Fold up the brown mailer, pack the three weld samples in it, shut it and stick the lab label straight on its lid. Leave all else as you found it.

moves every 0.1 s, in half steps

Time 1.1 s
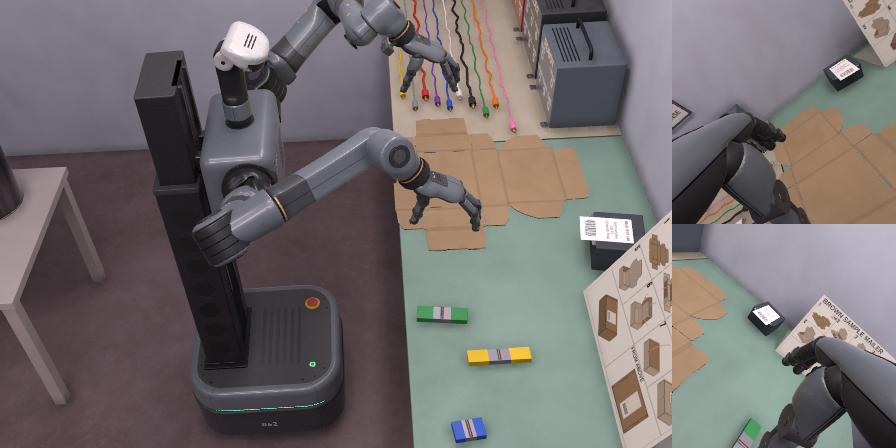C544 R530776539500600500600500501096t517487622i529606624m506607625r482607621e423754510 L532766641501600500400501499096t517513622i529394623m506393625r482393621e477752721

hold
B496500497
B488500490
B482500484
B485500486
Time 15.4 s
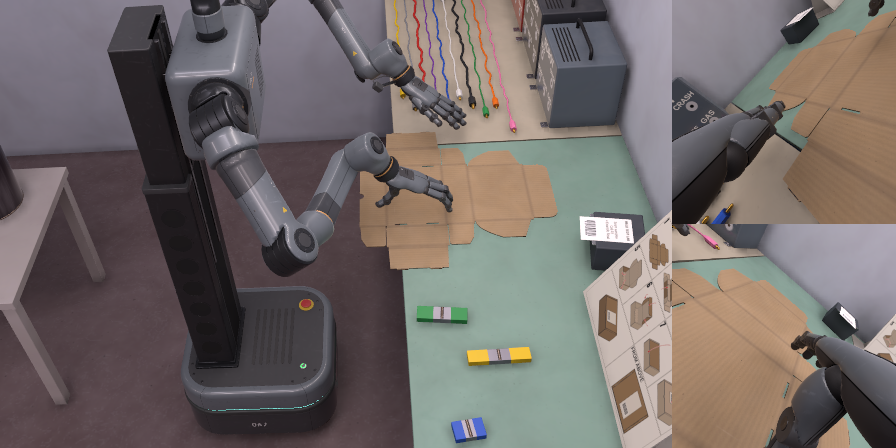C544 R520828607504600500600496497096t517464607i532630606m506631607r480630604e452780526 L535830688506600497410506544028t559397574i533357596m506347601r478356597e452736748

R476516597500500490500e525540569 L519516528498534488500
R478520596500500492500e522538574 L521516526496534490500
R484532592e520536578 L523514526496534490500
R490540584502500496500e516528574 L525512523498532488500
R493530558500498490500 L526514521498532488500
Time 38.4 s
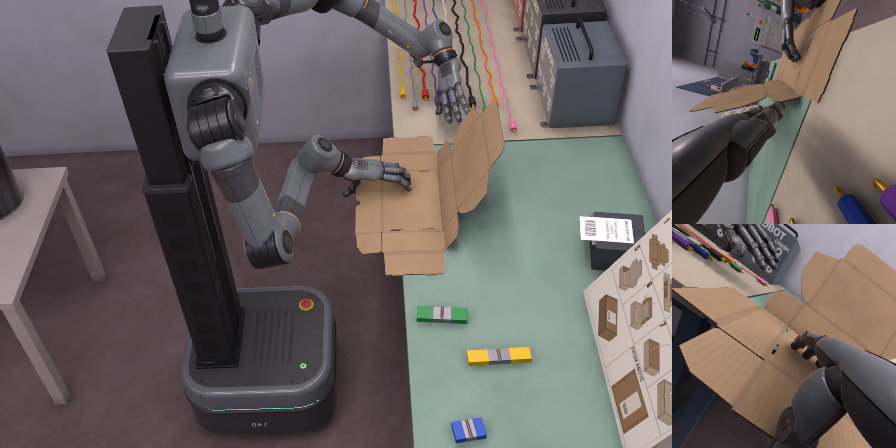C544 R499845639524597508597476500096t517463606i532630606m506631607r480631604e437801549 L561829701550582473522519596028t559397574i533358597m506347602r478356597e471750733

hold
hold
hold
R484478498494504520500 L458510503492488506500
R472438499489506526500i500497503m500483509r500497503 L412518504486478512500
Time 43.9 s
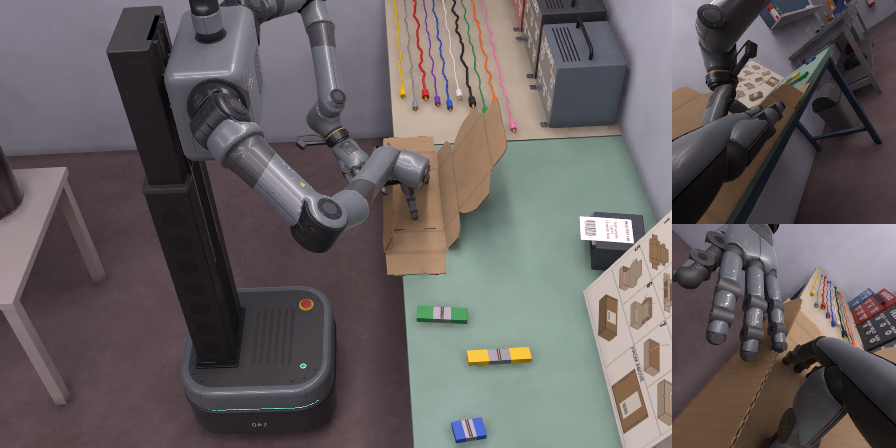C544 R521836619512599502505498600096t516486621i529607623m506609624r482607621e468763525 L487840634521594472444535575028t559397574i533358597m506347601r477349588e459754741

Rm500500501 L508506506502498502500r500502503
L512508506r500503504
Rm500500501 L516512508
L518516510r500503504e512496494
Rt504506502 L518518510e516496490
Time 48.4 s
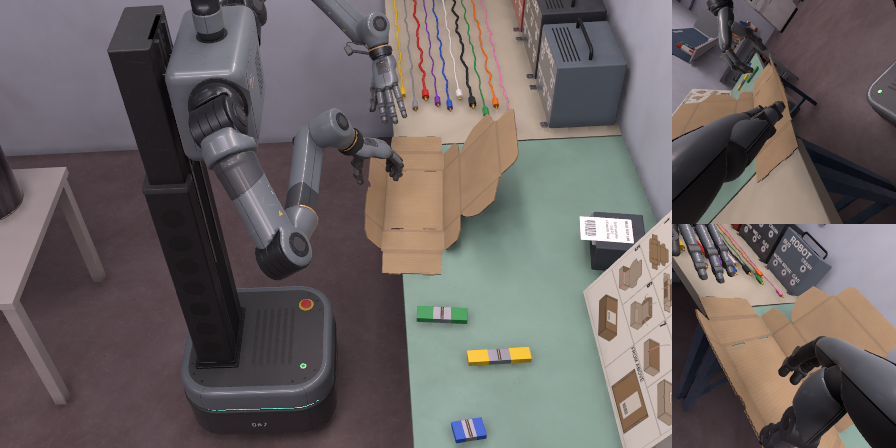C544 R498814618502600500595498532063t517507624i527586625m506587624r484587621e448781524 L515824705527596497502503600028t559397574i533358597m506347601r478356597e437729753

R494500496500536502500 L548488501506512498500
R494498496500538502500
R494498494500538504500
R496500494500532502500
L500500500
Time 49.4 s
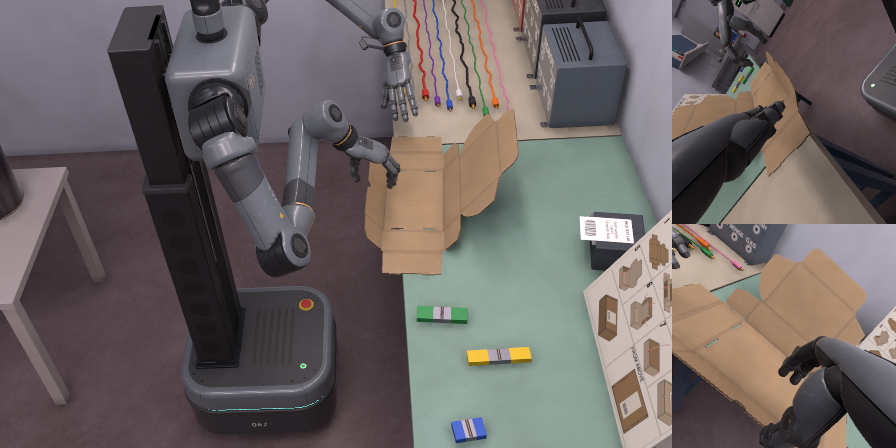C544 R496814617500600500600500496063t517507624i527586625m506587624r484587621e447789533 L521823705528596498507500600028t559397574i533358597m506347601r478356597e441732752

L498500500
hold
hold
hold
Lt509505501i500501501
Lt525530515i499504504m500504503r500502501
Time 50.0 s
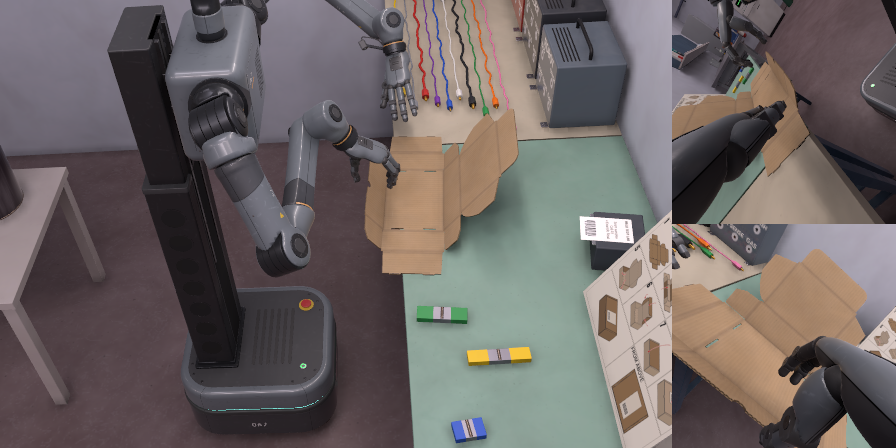C544 R496814617500600500600500497063t517507624i527586625m506587624r484587621e447789533 L520823705528596498507500600030t563399574i533358597m506348601r478356597e441731752

Lt523568533i499508507m500512506r500504503
Lt490601541i499511508m500518506r501510505
Lt443609524m500516502r501510505
Lt437578505r501506502
Lt456544489r500504501
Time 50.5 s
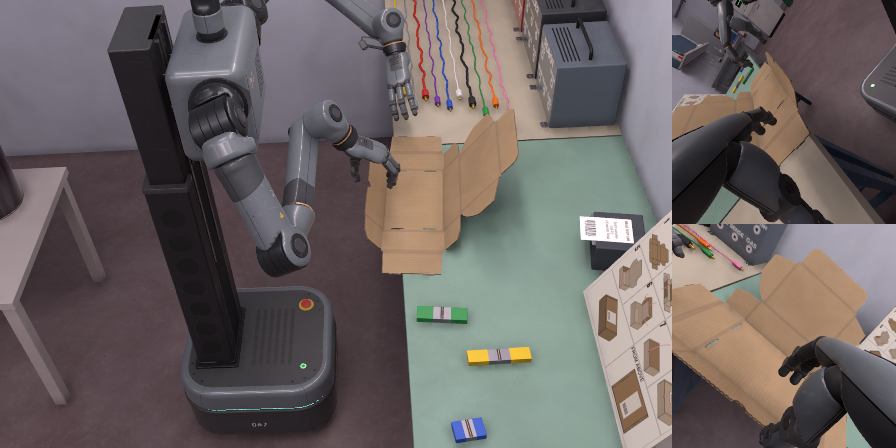C544 R496814617500600500600500497063t517507624i527586625m506587624r484587621e447789533 L520823705528596498507500600096t529521617i532370606m506368607r479367603e441731752

Lt482518490
Lt493511491
hold
Lt498502497
hold
R490518506500504500500t500505500i499495500m500494500r501494500
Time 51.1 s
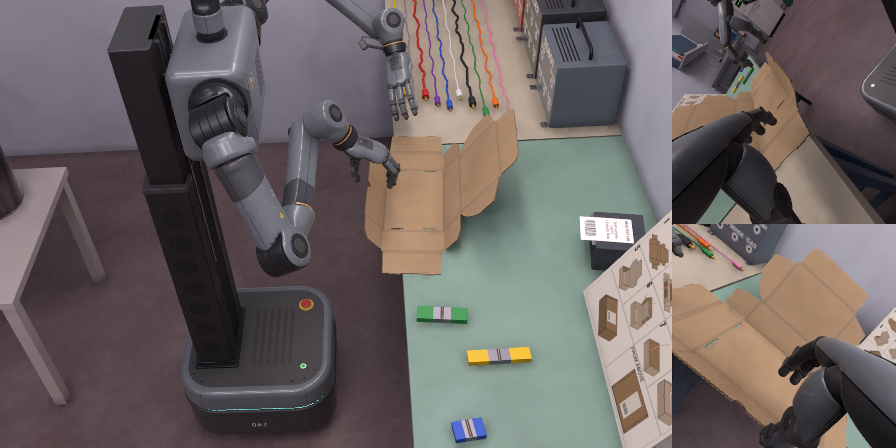C544 R496814617500600500600500497063t517507624i527586625m506587624r484587621e447789533 L520823705528596498507500600096t517537606i532370606m506369607r480369604e441731752

R472548517500512502500t500511500i499489500m500489500r501489500e486516516
R472560519500512502500t500511500i499488500m500488500r501488500e486518518
R496548508500506500500t500511500i499489500m500489500r501489500e492508508
R518534500t500503500i499495500m500495500r500495500
R524526495t500502500i499494500m500495500r500495500
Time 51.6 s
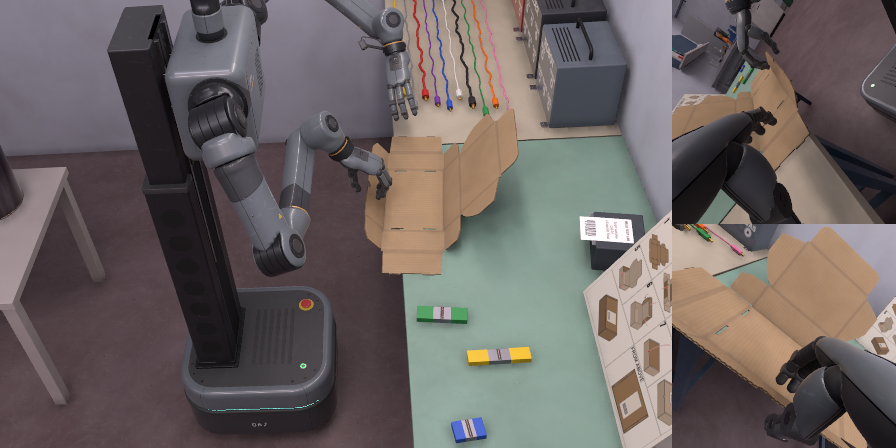C544 R494825620500600500599500490037t517519624i526573625m506573625r485573621e444792535 L520823705528596498507500600096t517537606i532370606m506369607r480369604e441731752

R524522495t500503500i499494500m500495500r500495500
R522518498t500504500m500495500r500495500
R520516500t500505500i499494500m500495500r500495500
R520516498t500505500i499494500m500495500r500495500
R516512498t500501500i499494500m500495500r500495500
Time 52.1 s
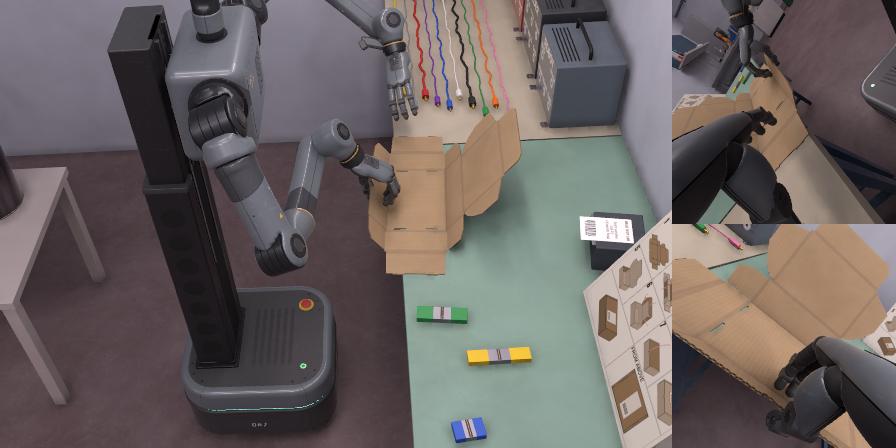C544 R500831619499600500599501490024t517524624i525564625m506565625r486565621e445792536 L520823705528596498507500600096t517537606i532370606m506369607r480369604e441731752

R508506498t500499500i499494500m500495500r500495500
Ri499494500m500495500r500495500
R500500500i499494500m500495500r500495500
Ri500498499m500495500r500495500
Rm500495500r500495500
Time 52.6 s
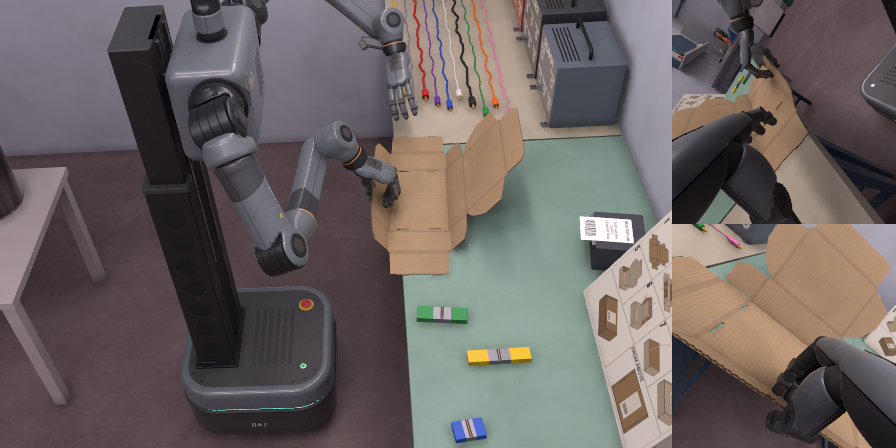C544 R501832619500600500599500490018t517523624i524557625m506558625r487557621e445792535 L520823705528596498507500600096t517537606i532370606m506369607r480369604e441731752

Rt500504500i500498499m500499500r501494500
Rt501511498i499493499m500498499r501494500
hold
Rt501511498i499493498m500497498r500496498
Ri499492497r500495498
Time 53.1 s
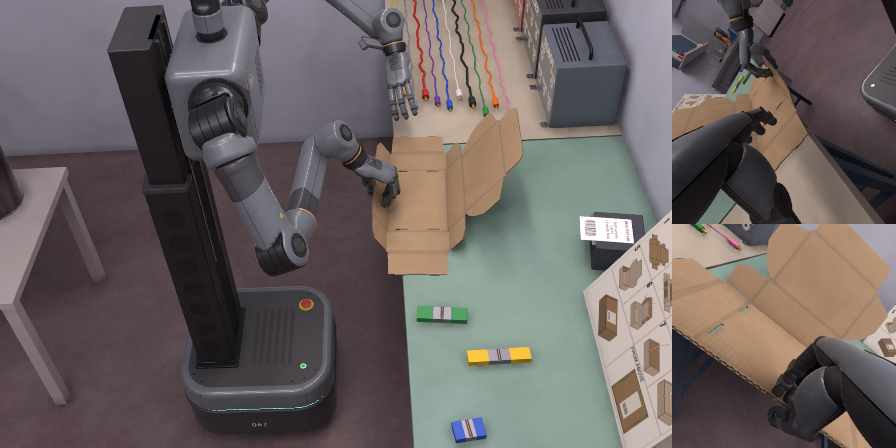C544 R502831619500600500600500490010t517529623i524554625m506556624r487553622e446792536 L520823705528596498507500600096t517537606i532370606m506369607r480369604e441731752

Rt500508499i499491497m500497499r500495498
Rt500507499
Rt500508498i499492497m500498500
R498504496500496502500t500509498i499491497m500498500r500497499
R496504494500492502500t500509497i499490496m500497499
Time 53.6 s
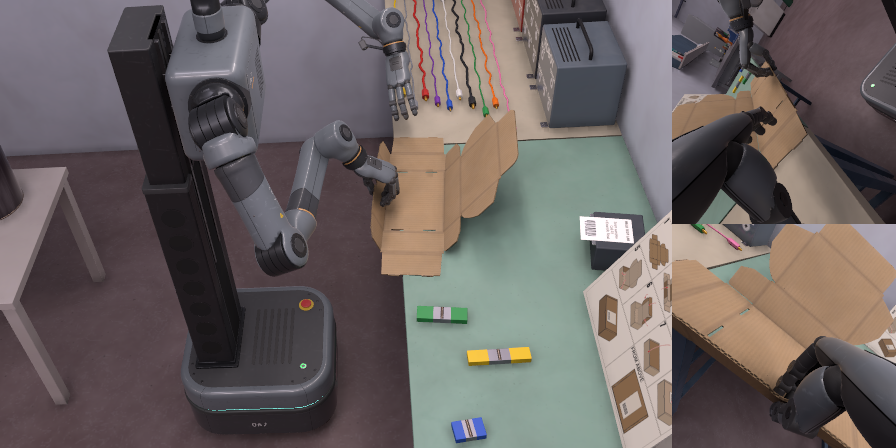C544 R502831619500600501600500490002t517533622i524551624m506553623r487549621e446791535 L520823705528596498507500600096t517537606i532370606m506369607r480369604e441731752

R496504492500490500500t500510497i499490496
R498504490500490500500t501512497i499489496m500497499
Rt501513496r500498499
R500504496500498502500t501515496i499488496
Rt501516495i499487494m500497499r500497499
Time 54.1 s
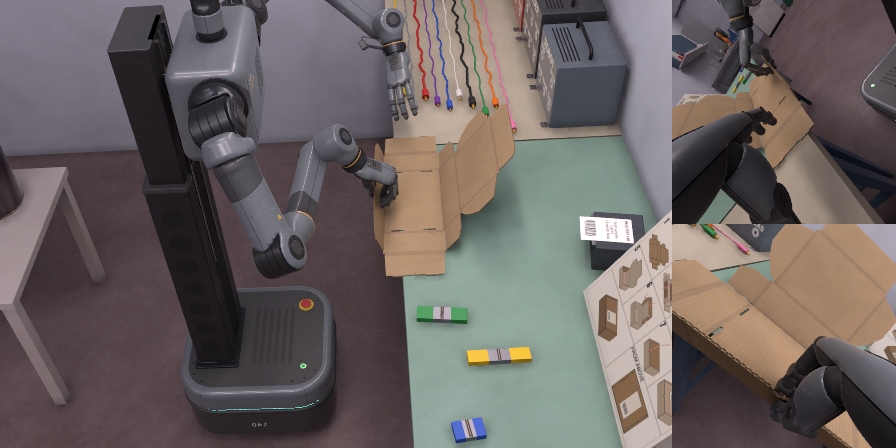C544 R501831617500600501600500498000t517533623i524549624m506550623r487548620e445790532 L520823705528596498507500600096t517537606i532370606m506369607r480369604e441731752

hold
hold
Rt502518495i499490496
hold
hold
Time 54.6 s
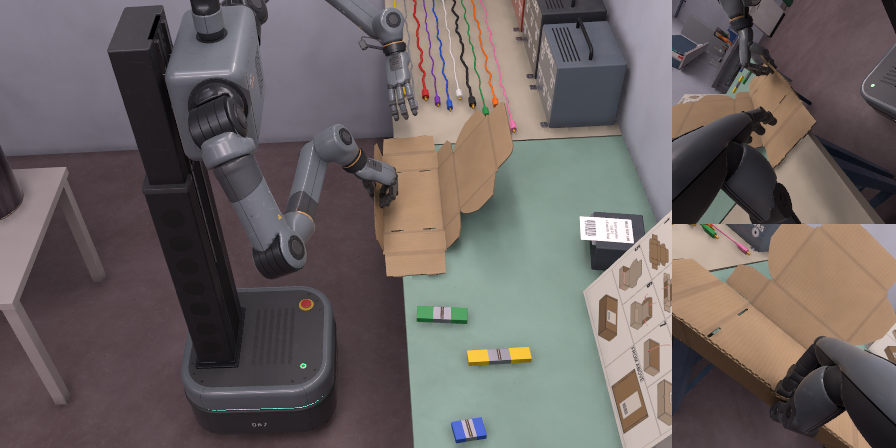C544 R501831617500600501600500498000t516533623i524548624m506549622r487547620e445790532 L520823705528596498507500600096t517537606i532370606m506369607r480369604e441731752

R498504498t501509498i500495498m500499500r500499500 L506502490494488508500t500498501i500502501m500501500r500501501
R496504498t500499500i500499500m500499500r500499500 L514504482486474514500t500496503i500503502m500502501
R496504498t500498500i500501500m500501500r500501500 L516504478484470516500t500499501i500501501m500501501
R496502498t500498499m500502499r500502499 L514504478484470518500i500500501e512506496
R496502498t500499500i500502501m500503500r500503500 L513504476484470518500m500500501
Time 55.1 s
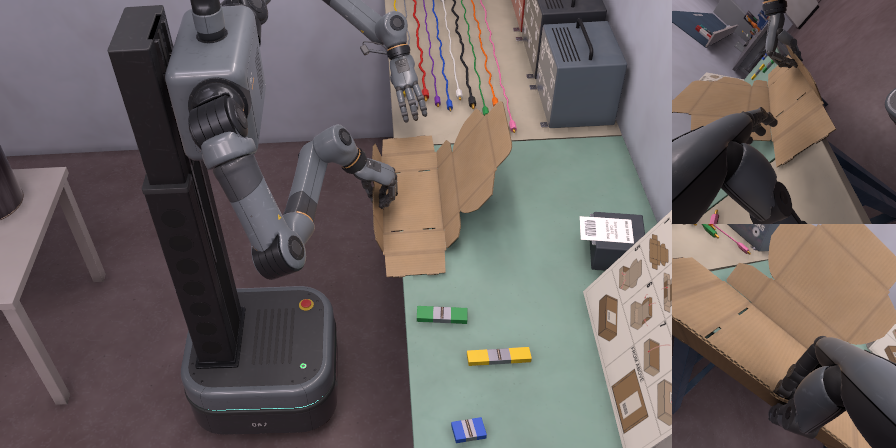C544 R501831617500600501600500498002t516530624i524548624m506549623r487548620e444790532 L523823701519598493489509599096t517535608i532372607m506370608r480370605e444734751

R496502498500502500500t500499499i500504501m500503500r500503500 L514504478484470516500
R496502498t500493500i501516501m500512502r499511500 L514506478484470516500
R496502498t500486500i502525500m500517502r499516501 L514504478484470518500
R496500498t501481500i503528498m500521501r498519501 L514504478486470518500
R498498500500502500500t500482500i502522499m500520501r498519501 L511504476486470516500
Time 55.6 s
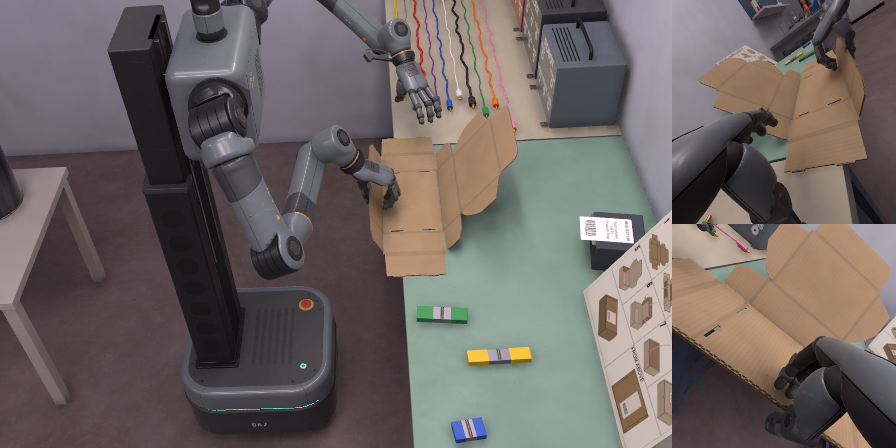C544 R500831616500600501600500497035t517517623i526570625m506567624r486564621e444790531 L526825694504598481456519588096t517536607i532371608m506370609r480370605e446737750

Rt500484500i502518500m500518500r498521500 L512506478484468516500
Rt500484500i501516501m500520500r498523500 L512506478484468516500
Rt500484500i501515501m500520500r498522500 L512506478484470516500
Rt500483497i502517500m500520500r498520500 L512506478484470516500
R502498498t500484494i502517496m500518498r499515498 L512504478484470516500
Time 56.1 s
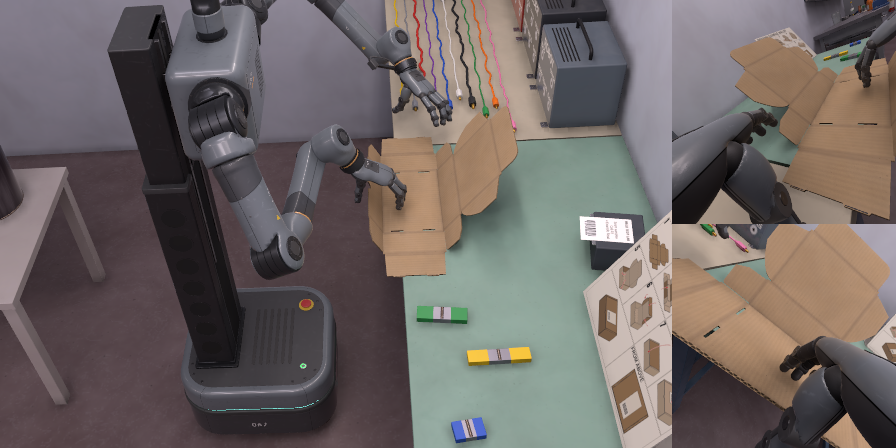C544 R500831617500600501600500496085t517493623i528595625m506595625r483595622e444790532 L529826688496595468432521570096t517536607i532371608m506370609r480370605e447741749

Rt500486494i501513496m500514497r499514497 L511504476484470516500
Rt500493497i501508497 L511504476484470518500
R502500502t500499500 L511506476486470518500
R502500508502500498500t500503501e508498502 L511506476486470516500
R502502512504500496500 L509506476484470516500
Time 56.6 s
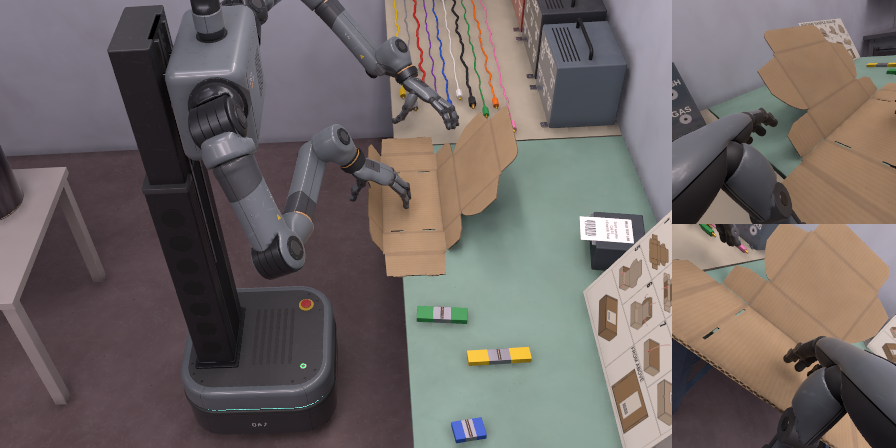C544 R500831617500600501600500496096t517480618i530611621m506612622r482611619e445790532 L532827681492588453412516545096t517536607i532371608m506370609r480370605e448744749

R502506516506500496500t500502501 L510504478484470516500
R502506520506500494500 L511504476484470516500
R502508520506500494500 L509506474484470516500
R502510518506498494500 L510504478486472516500
R502516514506498496500 L506502486492482510500
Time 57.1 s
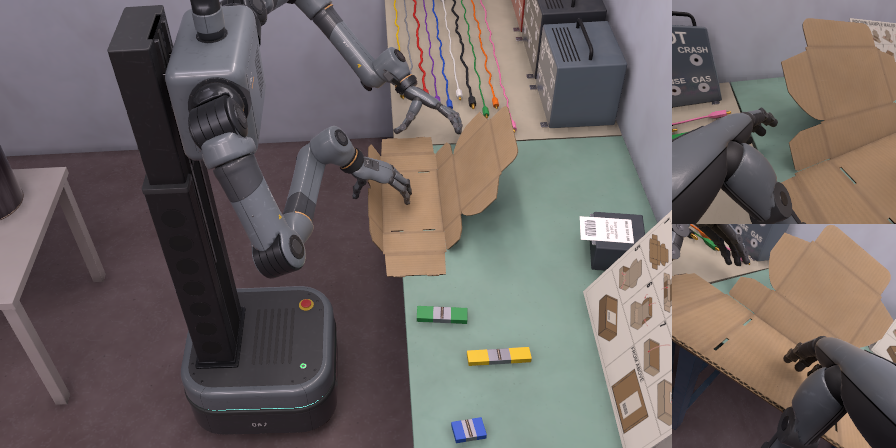C544 R501833622506600506600494496096t517482619i530611621m506612622r482611619e444791534 L535828674494577437401504514096t517536607i532371608m506370609r480370605e448749748

R502526508504500498500
R504530502
R502530498500498500500
R500522490500484500500
R498520482500470502500e505468456 L502502500
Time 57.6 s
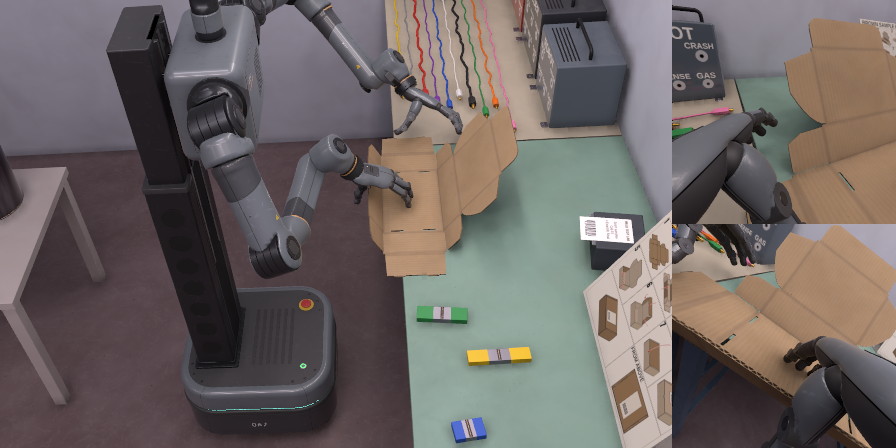C544 R502838623509599508600491498096t517482619i530611621m506613621r482611619e443791533 L535828673495577436401503511096t517536607i532371608m506370609r480370605e448750748

R500516478500464506500m500498502
R501516476500462508500
R503516476500462508500
R504516478498462508500m500497503
R506514478498464508500m500496503
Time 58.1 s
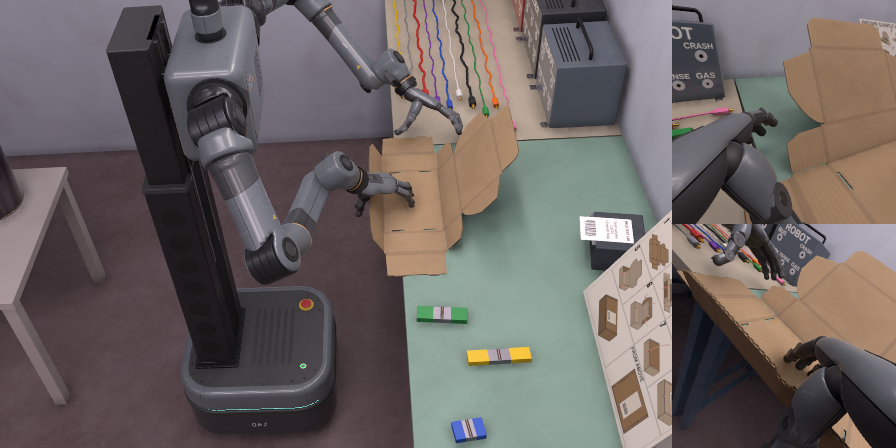C544 R502838617508599510593489534096t517482619i530611621m506614621r482611619e444780520 L535828673495577436401503511096t517536607i532371608m506370609r480370605e448750747

R508514478498464510500
R508516478498462510500m500495503
R508516478498462508500m500495503
R510516480498462510500m500494503
R510516482496464510500
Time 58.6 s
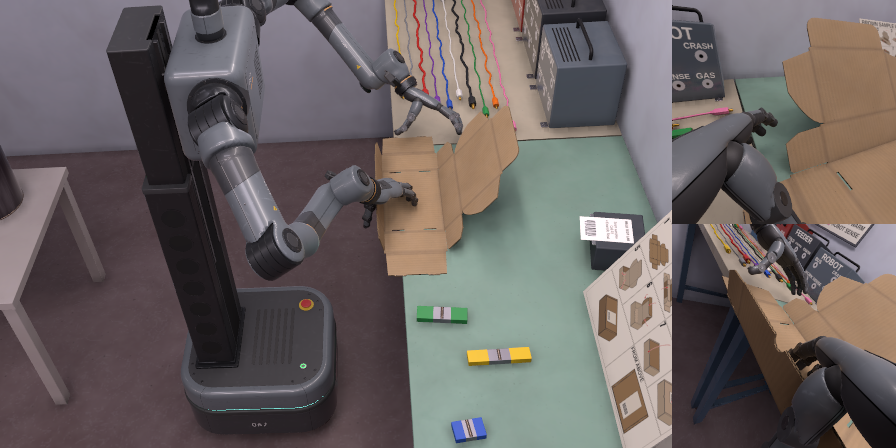C544 R504838612504599512576489564096t517482619i530611621m506614622r482611619e448767512 L535828673495577436401503511096t517536607i532371608m506370609r480370605e448750748

R506516488496478508500m500493503
R502516496
R498516498496498510500t501500500m500493503
Rt501501499
Rm500493502
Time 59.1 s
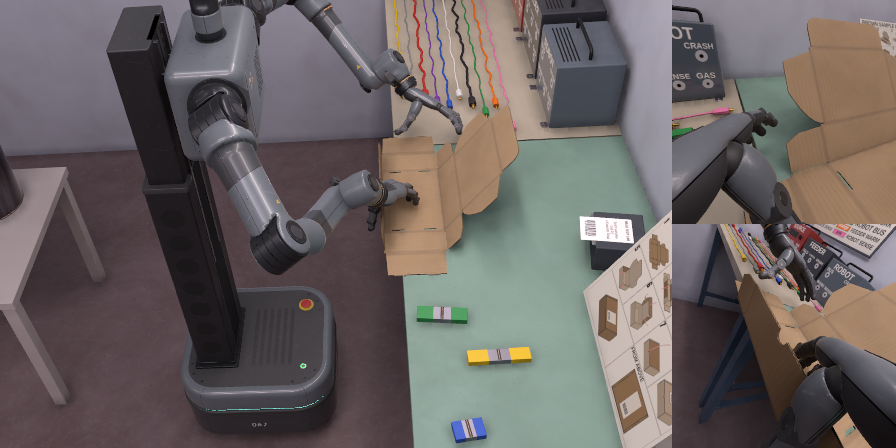C544 R505838610503599513570489571096t517482619i530611621m506613622r482611619e450763511 L535828673495577436401503511096t517536607i532371608m506370609r480370605e448750748

hold
Rt499499500m500492502
Rt499497499i500498501m500494502r500499501
Rt499501500i500496501m500496501r501493502 L504502500
Rt499506502i500494502m500495501
Ri500495502
Rt500509503i500495502m500494502
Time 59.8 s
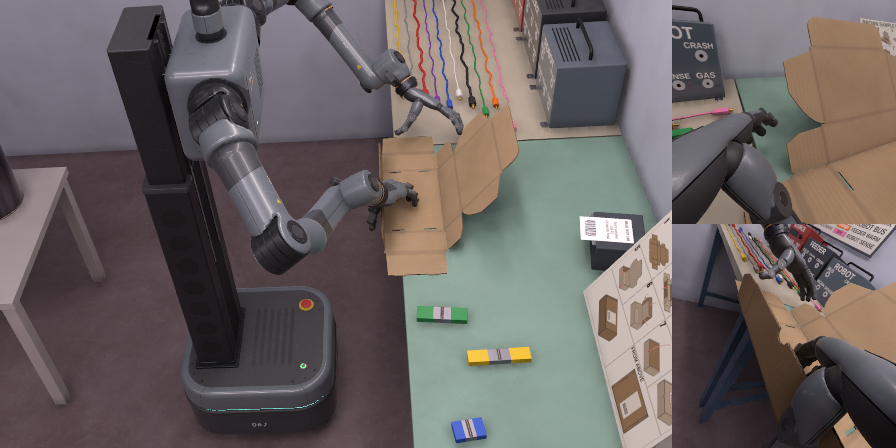C544 R505838611502599513570489571096t517486620i529606623m506613621r482607620e450763511 L536828673495577436401503511096t517536607i532371608m506370609r480370605e448750747

hold
R498516498496498508500t500502501i500498501 L502510486500506498500t500501499i500499499m500499499r500499499
R498516496496494508500i500497502m500492504r501494501 L503524462502518496500
R498516496t499497500i500498501m500493504 L485528458502518494500
R498516496t499497499i500499500m500493503 L453518475
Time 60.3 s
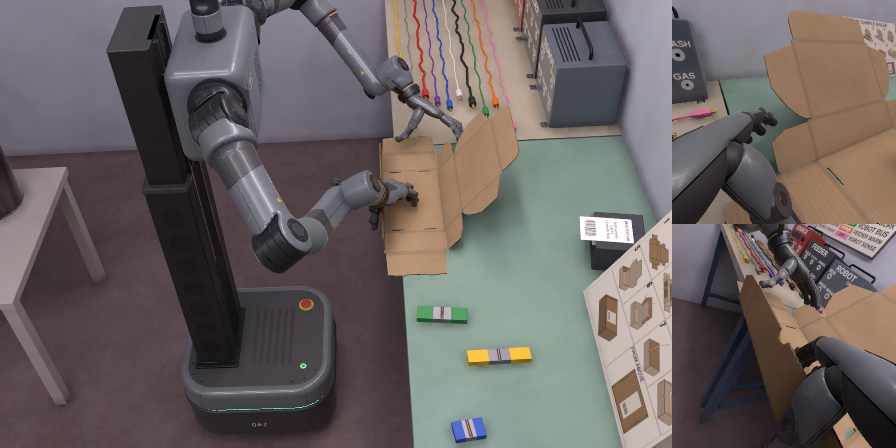C544 R506838610502599513568489572096t517490622i529604624m506613622r482605620e451762511 L535831668492577437402505519096t517536607i532370607m506369608r480370604e451753745

R496518496494498508500t500497499e520488506 L430508492498498496500
Rt500498499r500497501 L426502496498492496500
Rt500498499 L442506487498484498500
Rt500498500i500503499m500495502 L471504477496474500500
L494502478496472502500t500495504m500506505r501505505
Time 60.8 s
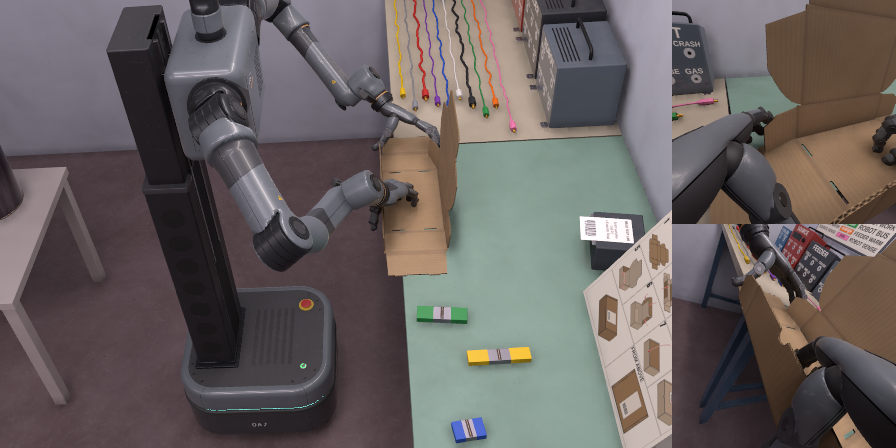C544 R506838610503599513568489573096t517486620i529601625m506611623r482603621e451761511 L519833664501577436401509509096t514537606i532369606m506369608r480369604e431764747

L504498482496478502500t502491509m500512509r501511509
L508498484498486504500t504488510m500512509r501512510
Rt500499500 L510498488498490506500m500512508r501512509
L512496490m500504503r501505504
L510496490500494504500t505497503m500504503r500504503
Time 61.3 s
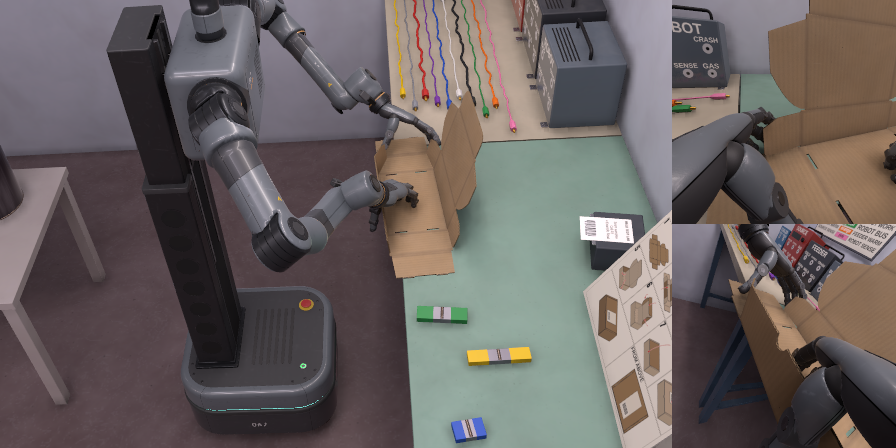C544 R506838610503599513568489573096t517483620i529602625m506610623r482602621e451761511 L521832663505576435400505498096t512526614i532370606m506384619r481384616e429767746

L510496492500494506500t505497502r500502501
L510494494500494506500t505500500
L512494498500496506500t502498501i500503502r500498498
L512494500500496506500t500499501i500504503m500501500
L512496500500496506500m500502500
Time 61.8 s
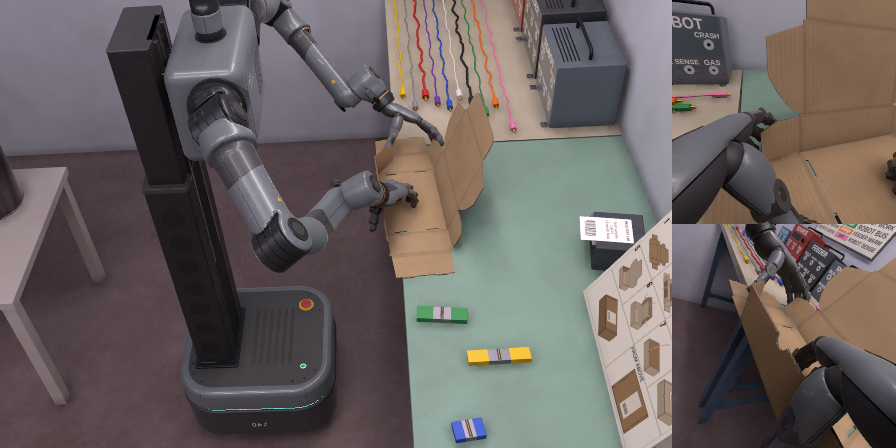C544 R506838610503599513568489573096t517483620i529602625m506610623r482603621e451761511 L523830662503576435400500495096t516524616i532372608m506386620r481384616e433765747

L510496500502498506500t500498501i500503501
L510496500502498504500t501497502i500502502m500502501r500501501
L508496498500498504500t501496502i500503502m500502501
L506498496t501495502i500503502m500502501r500502501
L506496494t501495502m500502501
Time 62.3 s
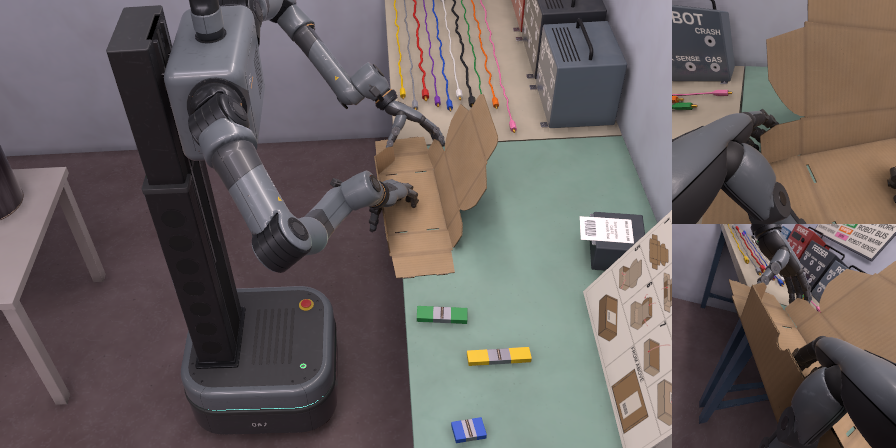C544 R506838610503599513568489573096t517484621i529602625m506610623r482602621e451761511 L524829661502576436400496493096t516521618i531376611m506388621r481384616e436762747

L504496492t501494502i500503502m500503501r500501501
L502498492t500494502i500503502m500503501r500501501
L502500490t500494502i500504502m500503501
L502500486t500494502i500504503m500503501r500502501
L504500480t501493502i500507504m500505502r500502501
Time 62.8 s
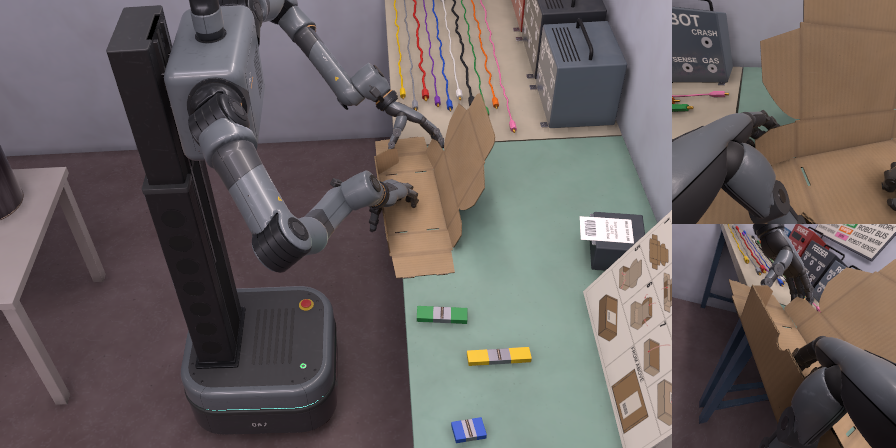C544 R506838610503599513568489573096t517484621i529602625m506610623r482602621e451761511 L524828659502576436400496493096t515514620i531380613m506392622r481386617e437764746

L503500476t501490502i500507505m500506503r500505503
L503502468t501490502i500507504m500506502
L505502454500502502500t501489502i500507504m500507502r501505503
L505502452t501490502i500507503m500506501e526520481
L503500462500502500500t501491502i500506503m500507501r500503501e520514486
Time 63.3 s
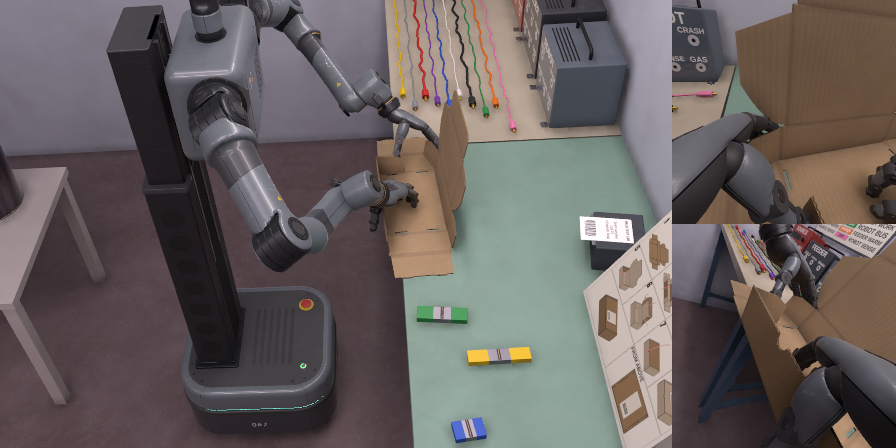C544 R506838610503599513568489573096t517483621i529603625m506610623r482602621e451761511 L526828650501577436400495492091t516500624i530389619m506396625r482392621e441768743

L499498466500504498500t501492501i500506503m500508501r500503500
L497498468t501490502i499511505m500516500r500503500
R494518500496498510500 L497500468t501485502i499516506m500517500r501508500
L497500472500508500500t501491502i499514506r501509500
R496520500 L498500476t501502501i500507504m500509500
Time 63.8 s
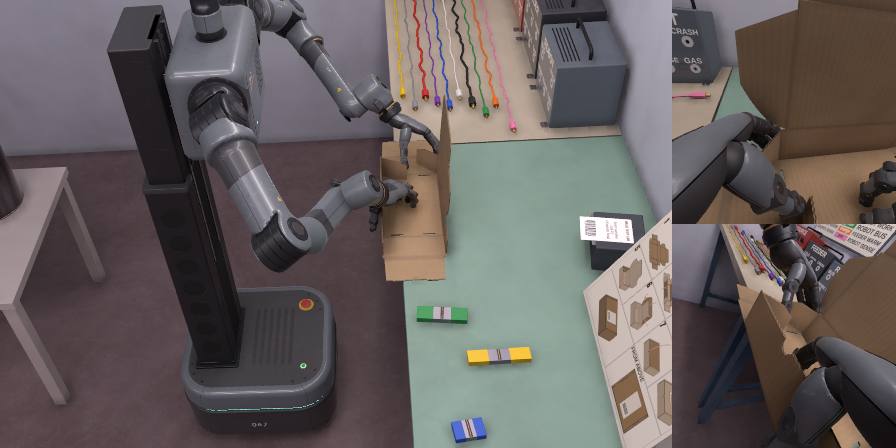C544 R506837610503599513568488572096t517484621i529603625m506607623r483601621e451761511 L526828646502577436400496492068t517484627i529396623m506404625r483401621e443771740

R496520500 L496500478t500511500i500503502m500506500
L496502476498506500500t500513499i500501500m500502500r500499500
R496520502 L496502476t500518497i500498499m500494499r499492499
L496502478t501524493i501494497m500485497r499486497
L496504478t501525492i501493496m500484497r499485496
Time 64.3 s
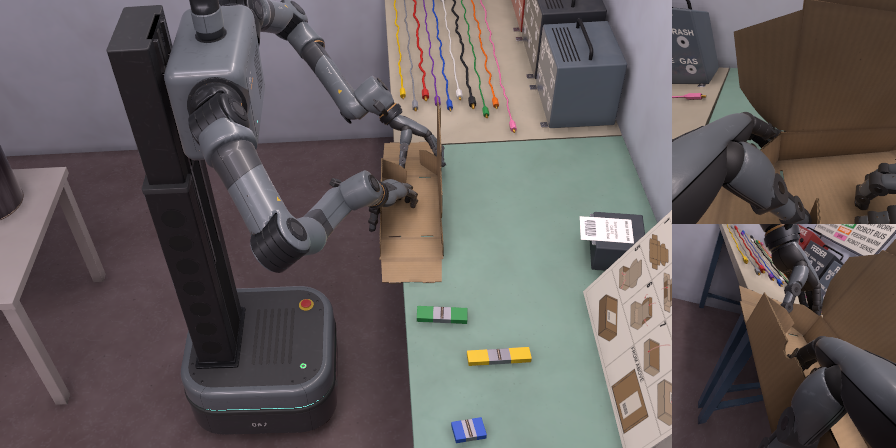C544 R506837610503599513568488572096t518483620i529603625m506606623r483601621e450761511 L527829644502576435400497492091t516502625i529392622m506398624r482396620e443773739

L495504476t501522491i501494496m500486497r499490497
L498504478t501516492i501495496m500494498
L498504480502508500500t501511494i500497496
L498504480
L498502482i500501497
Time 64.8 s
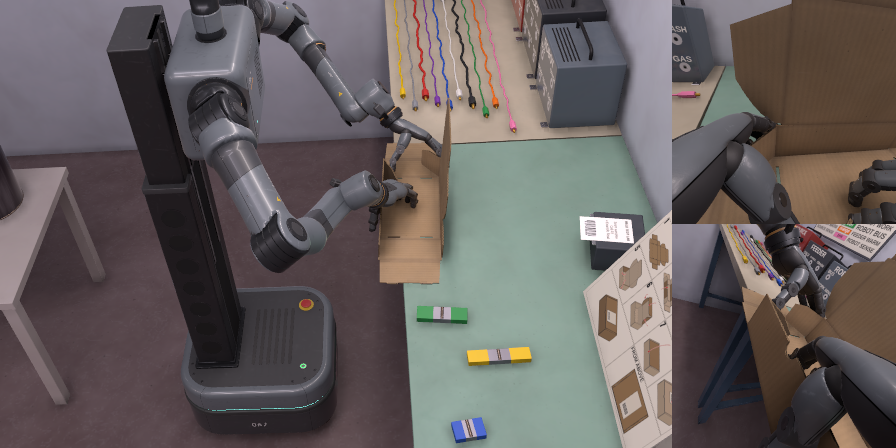C544 R506837610503599513568488572096t518483620i529603625m506607623r483601621e450761511 L526830641501576435400496494096t517521617i530383617m506386621r481387617e444774738

Lt500504498i500503500r500501501
Lt500495502i499508505m500502501r501505503
Lt499486505i499513507m500505501
Lt500475507i499519509m500508502
Lt500478505i499518507
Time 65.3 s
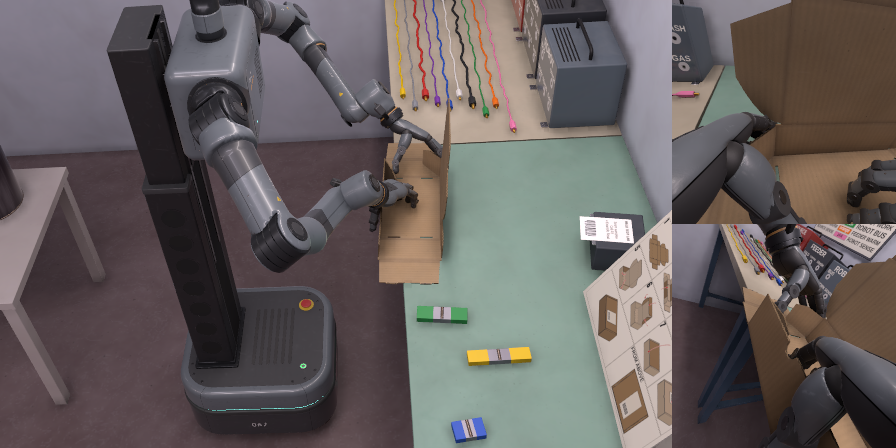C544 R506837610503599513568489572096t518483620i529603625m506607623r483601621e450761511 L527830641501576435400496493096t517509621i530387619m506391622r482391620e444774738

L494498492t500488503i499513505m500503501r500501501
L486498508500506502500t500482501i499518505m500505501
L479496526500504502500t500484500i499518504
L477494541t500498500i500510503m500501500r500498499
L481496546502502502500t500523497i501497499m500493498r500496497
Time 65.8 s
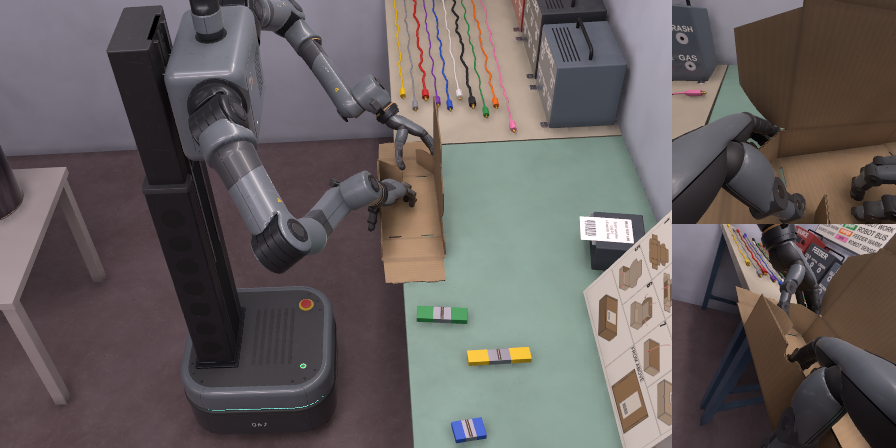C544 R505837611503599514567488573096t518483620i529603625m506607623r483601621e451761511 L524829645500576435400495494072t517485624i529396623m506397623r482392621e441770742

L491500550t500534494i501491497m500490498r499495497
L499504554498502498500t500513499i499507502m500507502r501510501
L509498566490506494500t500505500i499506503m500505503r501507503
L514492576482510490500t500504499i500500501m500500501r500500501
L516486580476512487500t500507498i501493498m500493499r499493499
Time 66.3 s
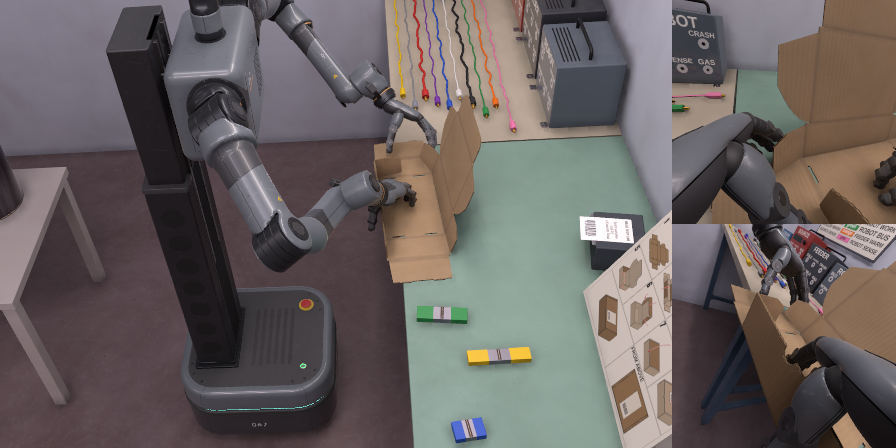C544 R505838611502599513567489573096t518484621i529603625m506609623r482602621e451761511 L523827662500572430400499499096t517511622i529397624m506395624r482395621e434761748

L514486572478510486500
L509492542488506492500t500503499r500498499
hold
hold
hold
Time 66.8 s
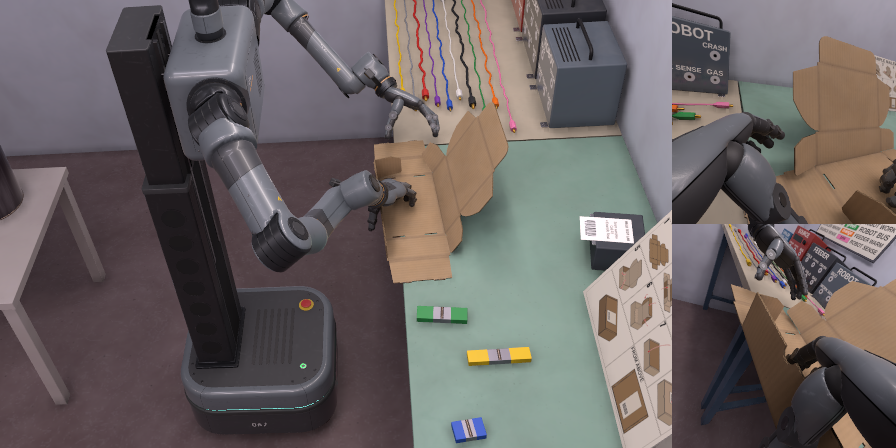C544 R505838611502599513567488573096t518484621i529603625m506609623r482602621e451761511 L524824672501564423400506504096t517517620i529390622m506389623r482389619e431758750

hold
hold
L506504500
hold
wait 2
R504520494 L512506492510490508500t500498501i500501501m500501500r500502501
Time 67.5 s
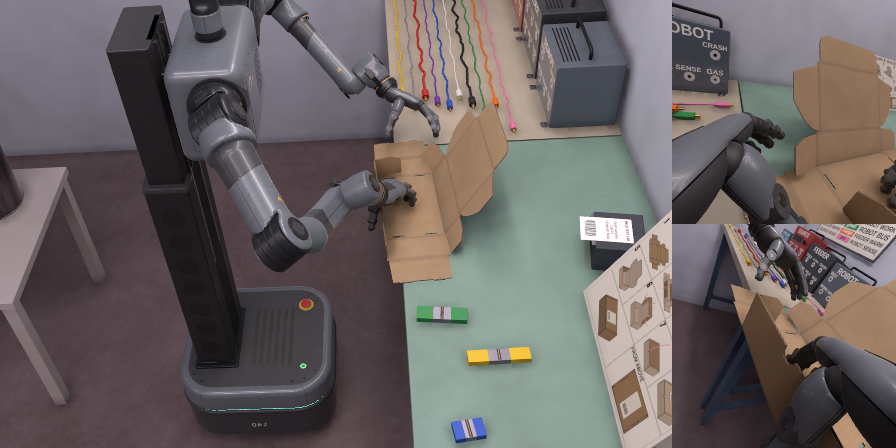C544 R505838611502599513567489573096t518484621i529603625m506609623r482602621e451761511 L524825672501565424400505503096t517517620i529390622m506389623r482389619e431758750

R504522494 L524508481522482514500t500494502i500504501m500502500r500503502
R504524494 L525510469524484513500t500497501i500503501m500503501r500502501
L523510461520488512500t500494502i500504502r501506501e544502489
L515512448512496508500t500501500i500500501m500501501r500503501e542512485
R504524494 L505512442504502504500t500496502i499505502m500506501r500505500e532524481
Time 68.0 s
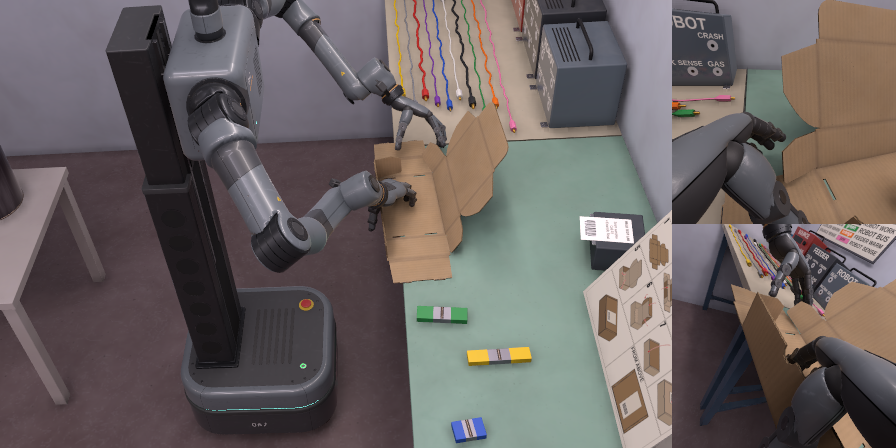C544 R505838611503599514567488574096t518484621i529603625m506609623r482602621e451761511 L529827661501576435400496493096t517512622i529394623m506392624r482395621e440759747

L493510456500498504500t500494502i500504502m500504501r500505500
R502524494 L486504478500490502500t500495502i499506501m500506501r501507500
L480504490500486500500t500492501i500498499m500509500r500505500
L480504492500488500500t500495500m500511500r500505500
L488502494500492502500t500494500m500504500r500505500
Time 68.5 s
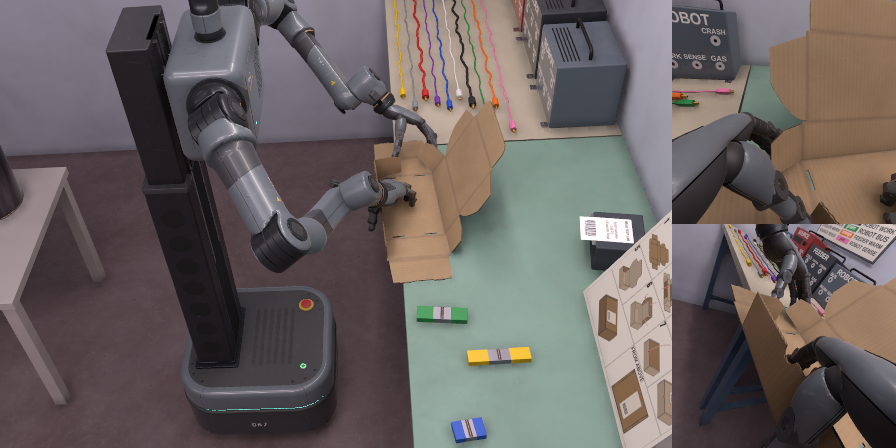C544 R505838611503599514567488573096t518484621i529603625m506609623r482602621e451761511 L524828656506577436401495484086t517504624i529396624m506405625r483404621e437767745

L494502494500496502500i500498500m500493500r500497500
L498504492500498500500t500503498i500501500r499492500
L498504492500498500500t500490500i500510502m500498501
L498504492500498500500t501474500i499519503m500507501
L498502492500498500500t501476500i499514502
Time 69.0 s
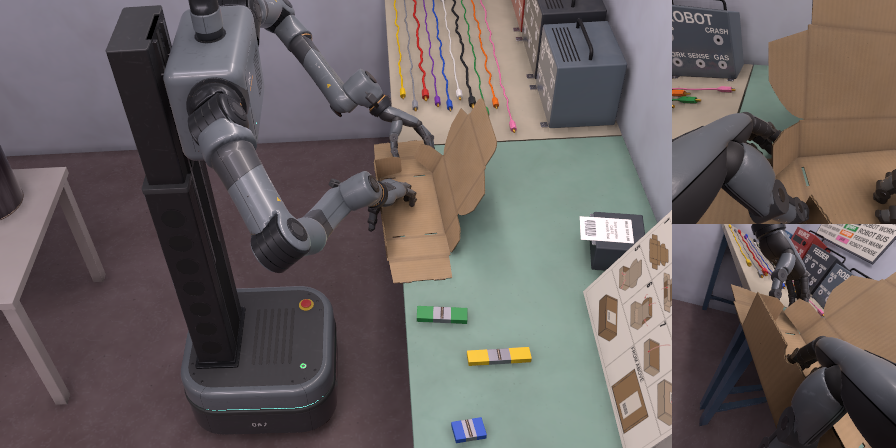C544 R505838611503599514567488573096t518484621i529603625m506609623r482602621e451761511 L522828654508577436402495481065t517486625i528406626m506403626r482397621e435769744

L498502492500498500500t501474499i498522501m500518498r500502500
L498502490500498500500t499516500i500503499m500506499r501514500
L498502488500500500500t499519499i500500498
L500502488500504500500t499521499i501494498m500497500
L502502486500506500500i500496499
